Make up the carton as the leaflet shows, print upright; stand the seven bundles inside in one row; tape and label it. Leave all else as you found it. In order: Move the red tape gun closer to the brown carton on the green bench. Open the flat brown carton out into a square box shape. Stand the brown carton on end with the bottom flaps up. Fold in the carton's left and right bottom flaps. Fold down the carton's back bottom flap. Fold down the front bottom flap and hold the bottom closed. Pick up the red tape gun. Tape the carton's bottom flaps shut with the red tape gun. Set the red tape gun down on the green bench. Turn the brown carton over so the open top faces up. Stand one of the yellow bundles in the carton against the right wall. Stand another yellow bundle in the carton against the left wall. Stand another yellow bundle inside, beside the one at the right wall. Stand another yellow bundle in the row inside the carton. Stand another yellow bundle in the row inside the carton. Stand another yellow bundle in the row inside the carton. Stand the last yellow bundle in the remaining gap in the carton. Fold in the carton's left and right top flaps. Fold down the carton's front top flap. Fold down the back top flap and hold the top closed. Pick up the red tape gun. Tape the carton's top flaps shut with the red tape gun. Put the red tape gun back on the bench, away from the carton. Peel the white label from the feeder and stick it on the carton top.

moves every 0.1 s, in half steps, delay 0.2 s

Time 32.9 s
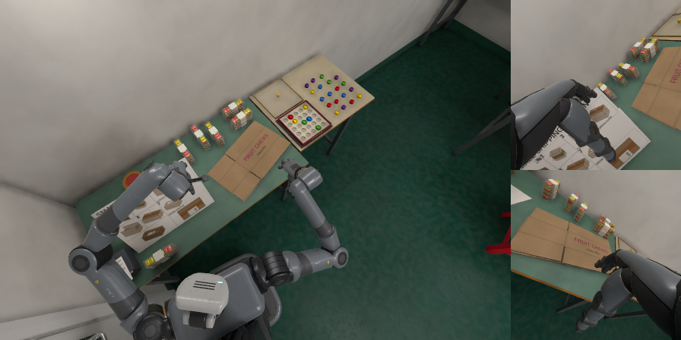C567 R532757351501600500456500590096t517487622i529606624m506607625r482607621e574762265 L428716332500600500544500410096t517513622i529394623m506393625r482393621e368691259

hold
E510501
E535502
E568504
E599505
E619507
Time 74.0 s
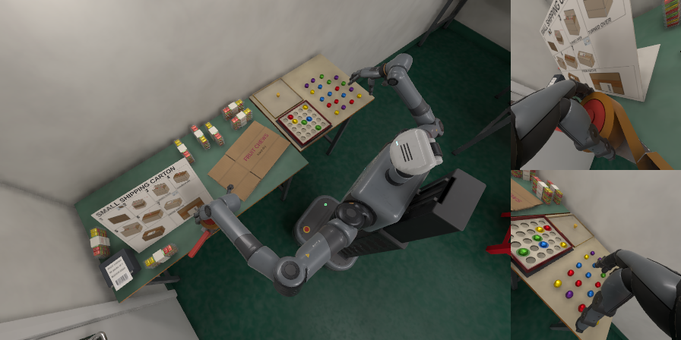C567 R630742469501600501424500565096t517487622i529606623m506607625r482607621e703748407 L443771309500600491600500498096t517511622i529393622m506392625r482395621e519692246

L500528500i501521504m497520501
L504520498i501521505m497520501
L504514498i501521505m497520501
L502508500i501521505m497520502
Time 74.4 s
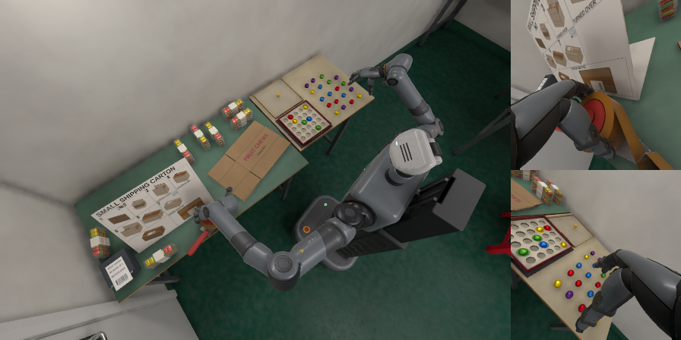C567 R630742469501600501424500565096t517487622i529606623m506607625r482607621e703748407 L441780310501600492600499496096t517511622i529394622m506392625r482395621e516694249

Li501523505m497520502
Lt502471503i501523505m497520502
Li501523505m497520502
L500510498t501483503i501514504m498512502
Lt500497501i500502501m500502501
Lt500501500i500499500m500499500r500499500
R498500500 Lt500501500i500500499m500499499r500498500
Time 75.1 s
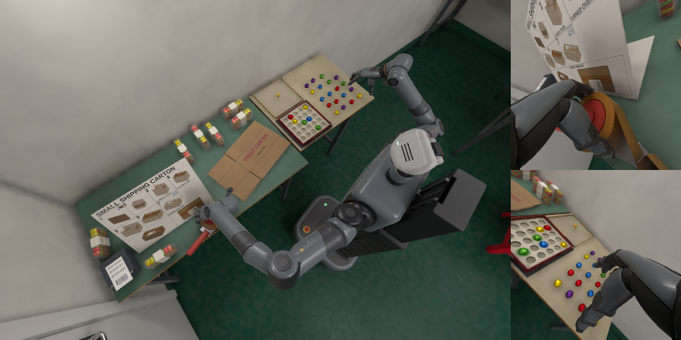C567 R631742469501600501424500565096t517487622i529606623m506607625r482607621e703748407 L441781311500600492600500496096t516511622i529392622m506391625r482395621e516695250

L502508496t501500500i500500499m500498498r500497500
Lt501500500i500499499m500498498r500497499
Lt501505498i501491495m500493495r499493497
Lt501515492i502485489m500489492r499492495
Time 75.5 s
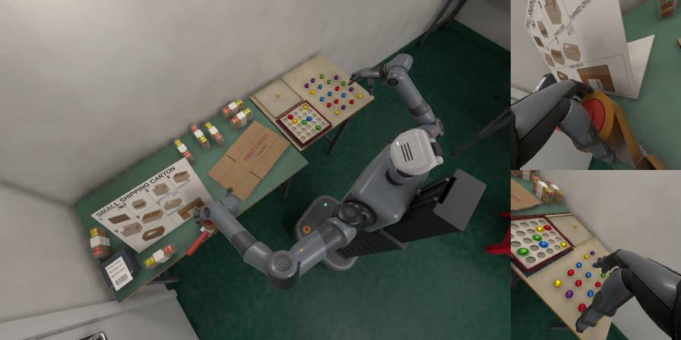C567 R631742469501600501424500565096t517487622i529606623m506607625r482607621e703748407 L441782311500600492600499496096t516514621i530390620m506388623r482393621e516695250

Lt501517491i502483487r499492495
Lt501509495i501491493m500496497r499492494
Lt500501500i500498500
Lt500499501i500504503
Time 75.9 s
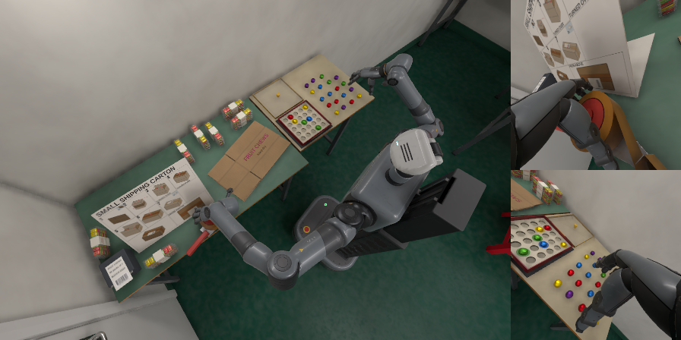C567 R630742469501600501424500565096t517487622i529606623m506607625r482607621e703748407 L441782310500600492600499496096t517529614i531374609m506378616r481384616e516695250

Lt500498501i499505504
Li499505504
Li500504503
hold
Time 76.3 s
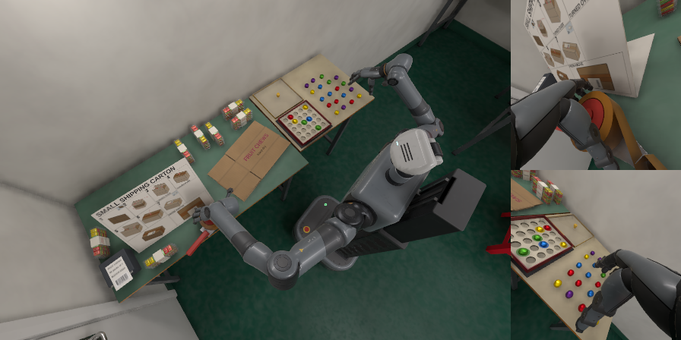C567 R630742469501600501424500565096t517487622i529606623m506607625r482607621e703748407 L441782310500600492600500496096t517528615i531377612m506379616r481380612e516695250

Li500501501
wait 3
L500498500
L500494500
L500482500
L502458500
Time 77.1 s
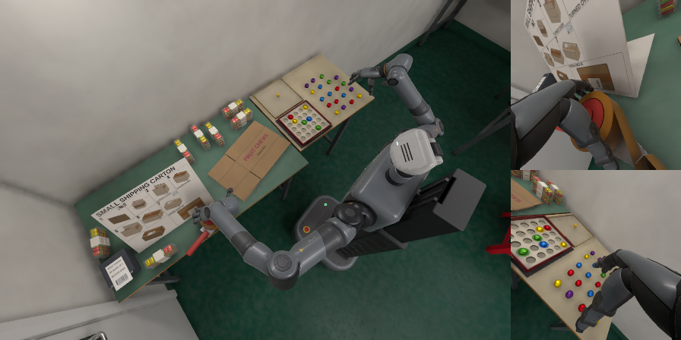C567 R630742469501600501424500565096t517487622i529606623m506607625r482607621e703748407 L441782310500600492600500496096t517527615i531380615m506379616r481379612e516695250

L504438494
L508430484504498502500
L515434470510494502500
L526444451518488505500
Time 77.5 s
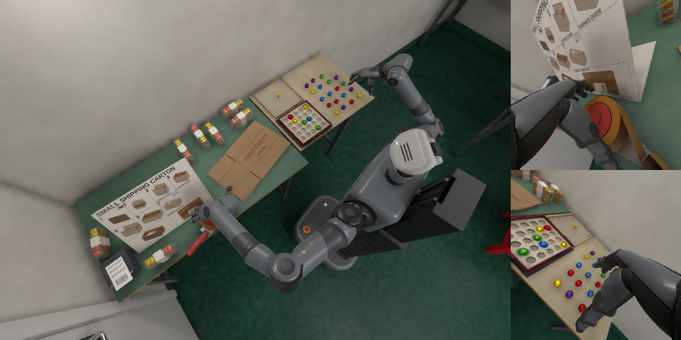C567 R630742469501600501424500565096t517487622i529606623m506607625r482607621e703748407 L441774310500600492600500496096t517527615i531380615m506379616r481379612e518693247

L532448435524482507500
L538452427526482507500e588492435
L532462439522484505500
L517480467
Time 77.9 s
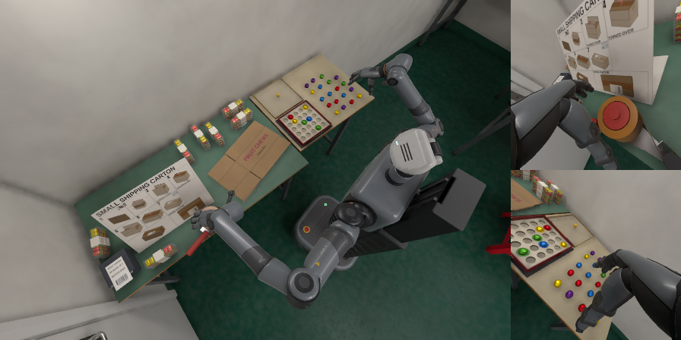C567 R630742469501600500424500565096t517487622i529606623m506607625r482607621e703748407 L446761301496600504600504505096t517527615i531380615m506379616r481379612e531689236

L504496492504498500500
hold
hold
hold
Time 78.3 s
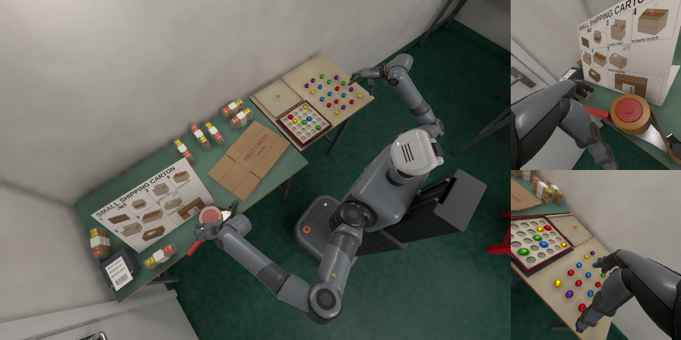C567 R631742468501600501424500565096t517487622i529606623m506607625r482607621e703748407 L450756292493599513599505513096t517527615i531380615m506379616r481379612e541689229

hold
L500500504502500498500
L501498518508498498500
L507492540518498497500
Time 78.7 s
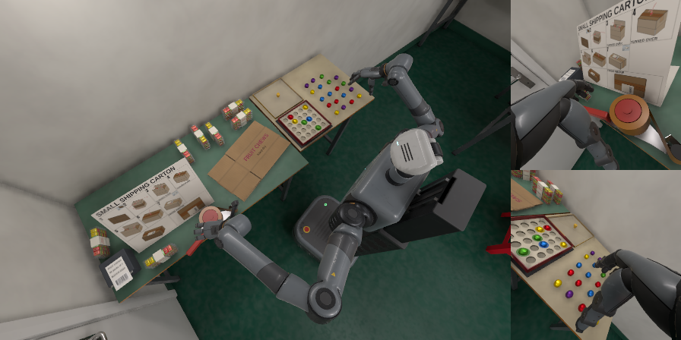C567 R631742469501600501424500565096t517487622i529606623m506607625r482607621e703748407 L450756293493599514599505513096t517527615i531380615m506379616r481379612e541689229

L512484564528496495500
L517478587540492491500
L525470607550490488500e482490515
L534462625561488482500e479488517
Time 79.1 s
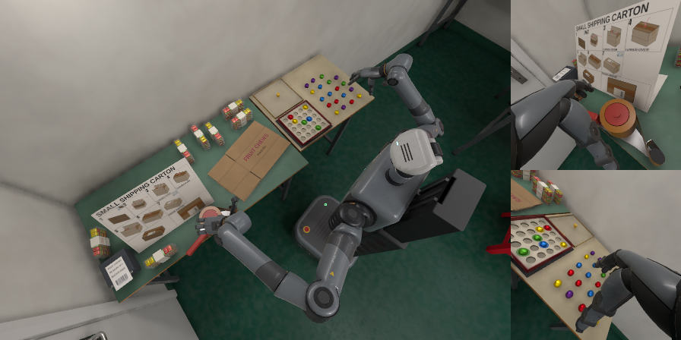C567 R630742469501600501424500565096t517487622i529606623m506607625r482607621e703748407 L451755299495597523599502514096t517527615i531380615m506379616r481379612e540689230

L542454635569484472500e475494519
L548440642577480462500e473500519
L554430642584476453500e471504521
L556418638588472441500e469506521
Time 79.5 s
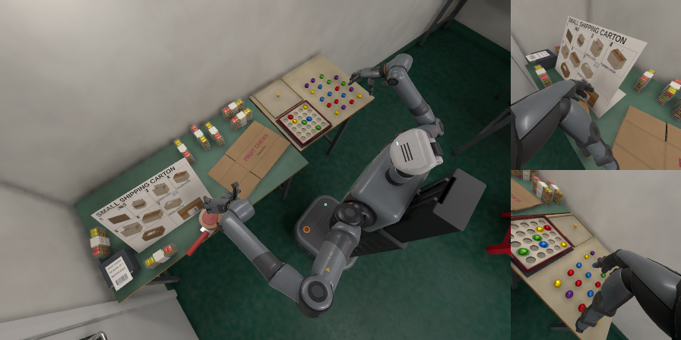C567 R630742469501600501424500565096t517487622i529606623m506607625r482607621e703748407 L459745329504576565595478520096t517527615i531380615m506379616r481379612e535687233

L554412626590470429500
L547406612593466415500
L533406591591464403500
L518412571587464391500e469530519
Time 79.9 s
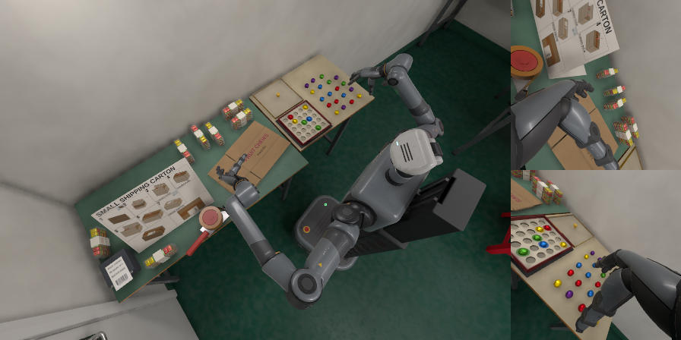C567 R630742469501600501424500565096t517487622i529606623m506607625r482607621e703748407 L471726360507519598571430509096t517527615i531380615m506379616r481379612e528689238

L503428548584464385500e472540515
L489446530582460374500
L478464513576462370500
L472488501570464368500
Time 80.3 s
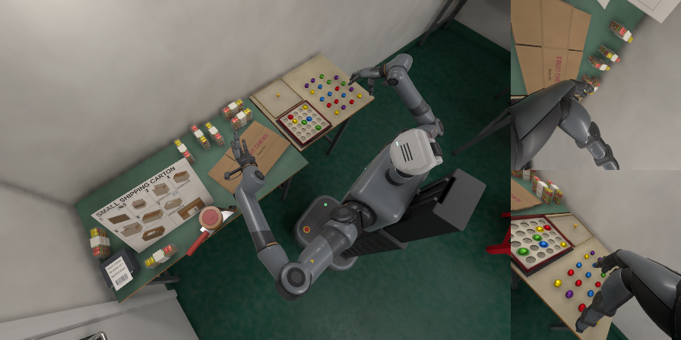C567 R631742469501600500424500565096t517487622i529606623m506607625r482607621e703748407 L474706375470463588503407463096t517527615i531380615m506379616r481379612e522695242

L468512489566464368500
L471528483560464374500
L475544477556464378500
L485552476550466383500
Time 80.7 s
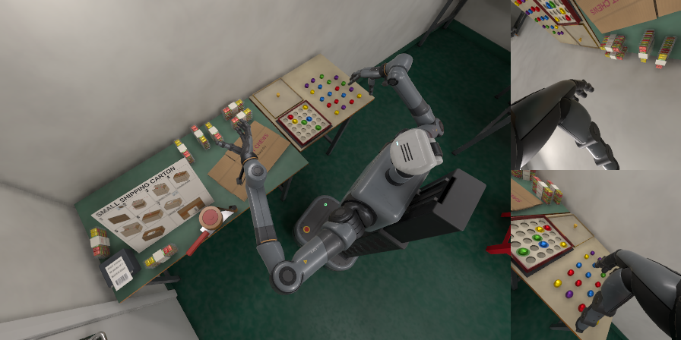C567 R630742469501600501424500565096t517487622i529606623m506607625r482607621e703748407 L467703375417485554453468418096t517527615i531380615m506379616r481379612e518705244

L493556474543468391500e502544494
L501554476537470403500
L507552478533472415500
L511546480526476425500e508532492
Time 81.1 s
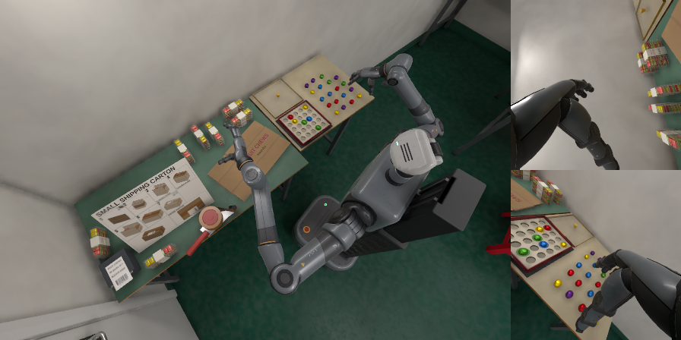C567 R630742469501600500424500565096t517487622i529606623m506607625r482607621e703748407 L463716369419546537479537409096t517527615i531380615m506379616r481379612e518714243

L513540482520480437500
L510530484516482448500
L508522488511486462500
L506514492507492476500
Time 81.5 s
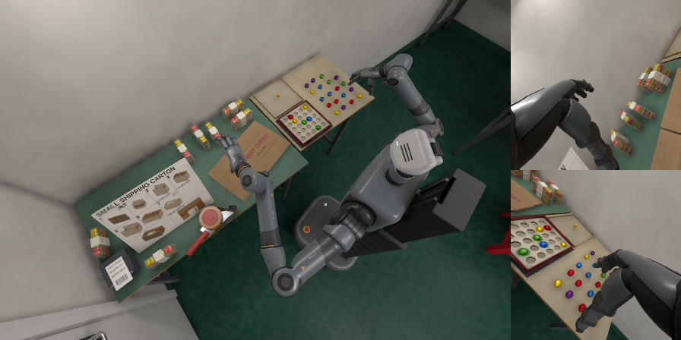C567 R630742469501600500424500565096t517487622i529606623m506607625r482607621e703748407 L466727364450578538523554419096t517527615i531380615m506379616r481379612e519721242

L504508496502496488500
hold
hold
hold
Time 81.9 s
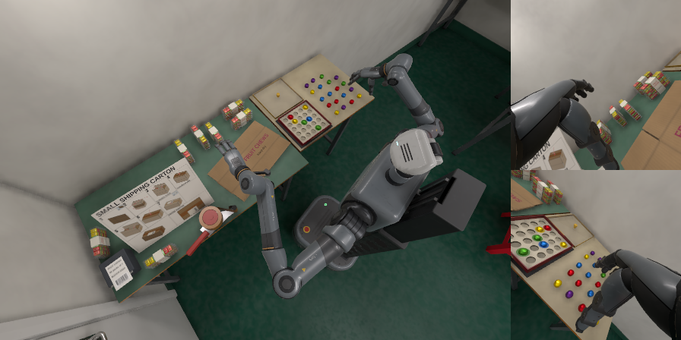C567 R630742469501600501424500565096t517487622i529606623m506607625r482607621e703748407 L467731362464585539540552425096t517527615i531380615m506379616r481379612e520723241

hold
E498499
E483492
E455477
E424461
E405452
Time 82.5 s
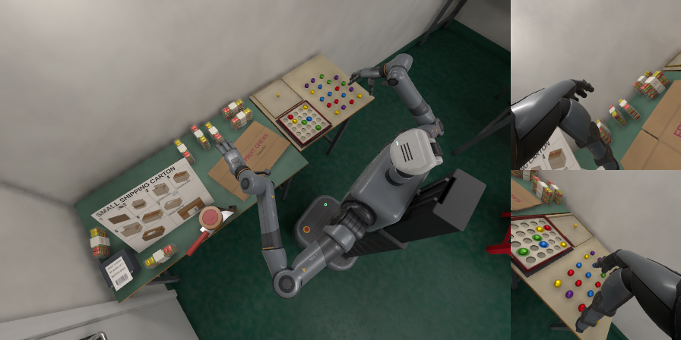C567 R630742469501600501424500565096t517487622i529606623m506607625r482607621e703748407 L468731362464585539540552425096t517527615i531380615m506379616r481379612e520722241

E406452
E429464
hold
hold
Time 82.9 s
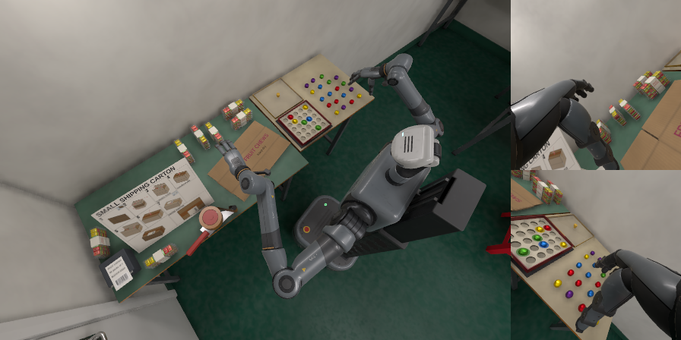C567 R630742469501600501424500565096t517487622i529606623m506607625r482607621e703748407 L467731362464585539540552425096t517527615i531380615m506379616r481379612e520722241

hold
hold
hold
hold
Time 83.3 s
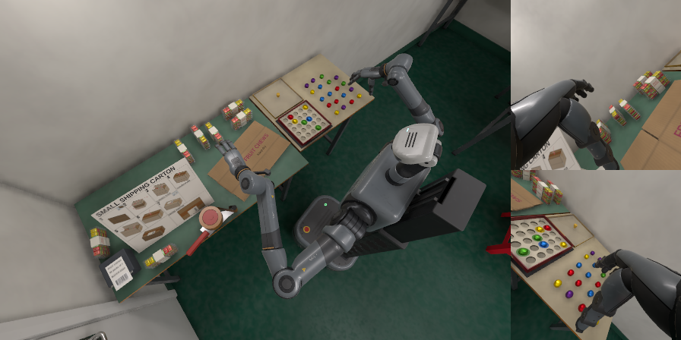C567 R630742469501600501424500565096t517487622i529606623m506607625r482607621e703748407 L467731362464585539540552425096t517527615i531380615m506379616r481379612e520722241

hold
Li500501501m500501500
Lt500497502i500504503m500517503r501509503
Lt500492505i499509507m500554494r504541504
Lt500488506i499512508m500569473r506573480
Lt500489505i499512506m500557459r505568455
Lm500528464
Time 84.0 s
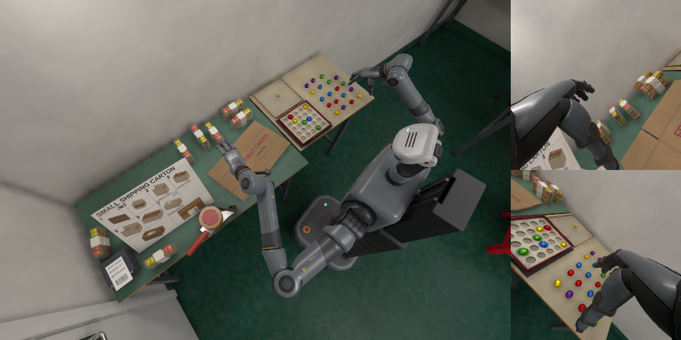C567 R630742469501600501424500565096t517487622i529606623m506607625r482607621e703748407 L467731362464585539540552425096t517524617i530383618m506399619r482392616e520722241

hold
Lm500502493
Lr500500494
Rm500499500
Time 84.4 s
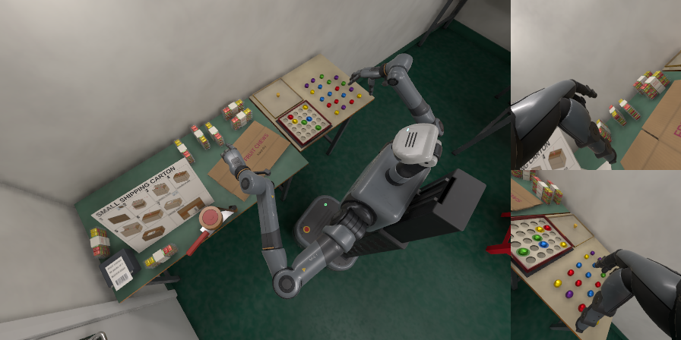C567 R630742469501600501424500565096t517487622i529606623m506607625r482607621e703748407 L467731362464585539540552425072t517514622i529395623m506456577r487460572e520722241

Rm500485500r501492501
Rm500453486r503463497 Lr500500499
Ri500499500m500444466r505437472
Rm500456454r504445451
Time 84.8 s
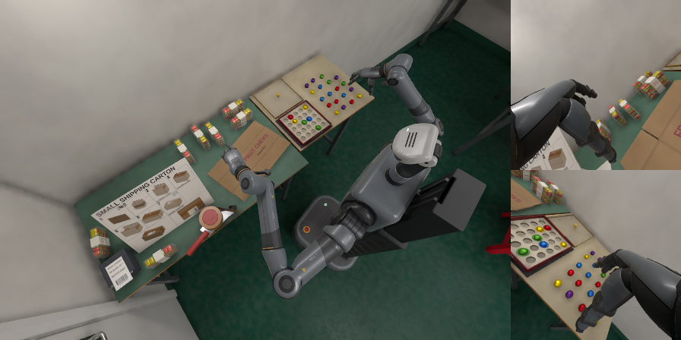C567 R630742469501600501424500565096t517487622i529606623m506604625r482605621e703748407 L467731362464585539540552425071t517513622i529395624m506456575r487460567e520722241

Rm500480463r502470454
Rr500493473
hold
Rr500500494
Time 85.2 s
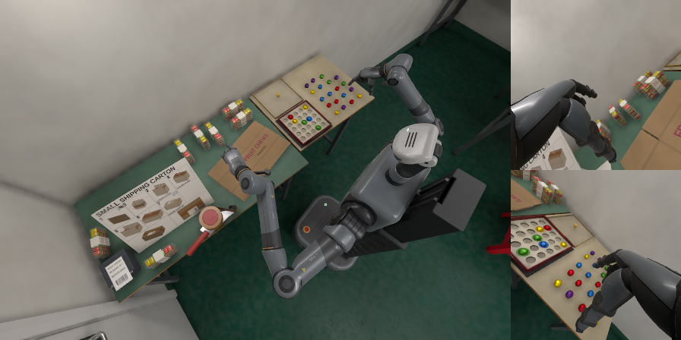C567 R630742469501600501424500565071t517487622i529605624m506546581r487541579e703748407 L467731362464585539540552425071t517513622i529395624m506456575r487460567e520722241

R478504493t500505502i499490502 L492514493497494495500t500495502i499510502
R442512483t500511502i498484502 L476540481492482484500t500489502i499516502
R416518476500502500500i499485501 L465560471485474476500t500489502i499515501
R407520474t500510501i499489500 L460568467483472473500t499490501i499511500
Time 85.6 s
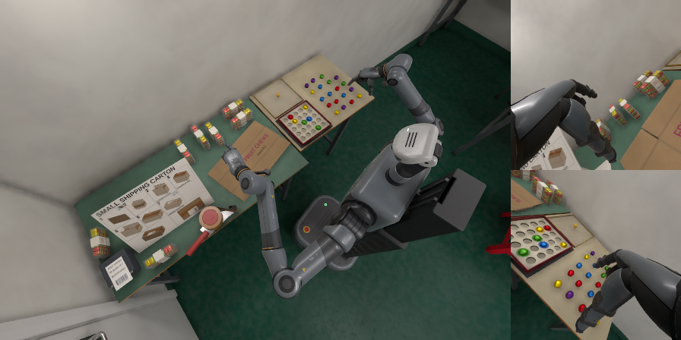C567 R629743468501600500424500565069t517488622i529603624m506544575r487540568e703747407 L467732362464586538542551425070t517513622i529397624m506456575r487460567e520723241

R407520474499502503500t500511500i500497500 L462568466484472473500t500489500i500503500
R411520472t500510500i500496500 L463564467484472473500t500490500i500504500
R409520473499502503500t500501500i500496500 L462564466484472473500t500499500
R407520474t500511500i498483498m500500497r500500498e468456551 L462566466484472473500t500489500i499517498m500500498r500500498
